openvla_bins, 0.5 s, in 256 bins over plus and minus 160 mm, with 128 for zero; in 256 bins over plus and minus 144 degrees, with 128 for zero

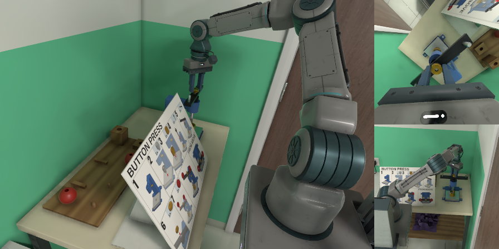R 33 -148 930, -9 84 53, -82 24 -52, 29. Base. Camera 594, 11 -84 -52

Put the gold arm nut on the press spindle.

129 128 127 124 163 150 0 128 128 128
